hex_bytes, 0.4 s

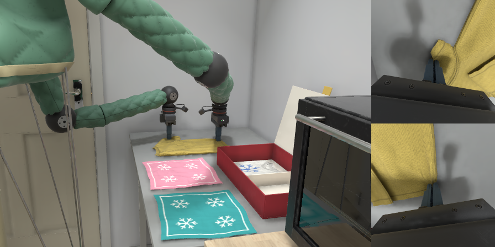R 165 491 1541, 0 100 0, -21 0 98, 2. L -74 491 1558, 0 100 0, 20 0 -98, 2. Base. Camera 506, 0 26 97, 100 -1 0

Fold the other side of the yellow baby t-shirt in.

8077F67867857EC7F9F8E80682E6E6889802801F7F800800800
